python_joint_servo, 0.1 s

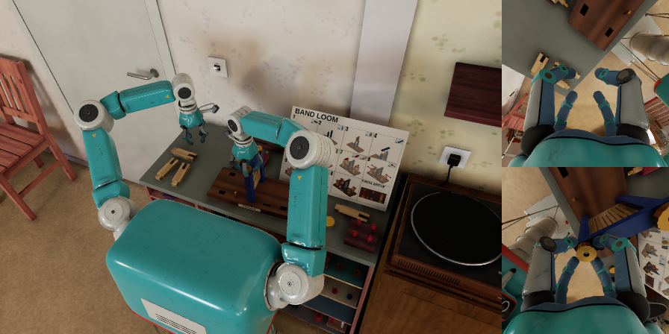R joints 135 23 -105 80 138 -73 138, 419 41 205, 0 0 -100, 34 -94 0, 35, tips 0 -24 123, 24 0 123, 0 24 123, -24 0 123. L joints 120 70 -91 99 -60 93 -46, 452 254 258, 0 0 -100, -14 -99 0, 42, tips 0 27 123, 27 0 123, 0 -28 123, -28 0 123. Torso joints 324. Base. Camera -346 -400 1125, 61 34 -72, 41 -91 -8
right.servo_j([2.357, 0.408, -1.830, 1.395, 2.400, -1.280, 2.416])
right.gripper.move(0.035)
right.move_thumb(0.000, -0.024, 0.123)
right.move_index(0.024, 0.000, 0.123)
right.move_middle(0.000, 0.024, 0.123)
right.move_ring(-0.024, 0.000, 0.123)
left.servo_j([2.096, 1.225, -1.589, 1.725, -1.051, 1.625, -0.804])
left.gripper.move(0.042)
left.move_thumb(0.000, 0.027, 0.123)
left.move_index(0.027, 0.000, 0.123)
left.move_middle(0.000, -0.028, 0.123)
left.move_ring(-0.028, 0.000, 0.123)
torso.move(0.324)
base.move(0.000, 0.000, 0.000)

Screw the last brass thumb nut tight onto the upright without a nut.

right.servo_j([2.292, 0.423, -1.736, 1.394, 2.306, -1.331, 1.970])
right.gripper.move(0.036)
right.move_thumb(0.000, -0.025, 0.123)
right.move_index(0.025, 0.000, 0.123)
right.move_ring(-0.025, 0.000, 0.123)
left.servo_j([2.095, 1.224, -1.590, 1.724, -1.052, 1.625, -0.805])
left.move_thumb(0.000, 0.028, 0.123)
left.move_index(0.028, 0.000, 0.123)
left.move_ring(-0.027, 0.000, 0.123)
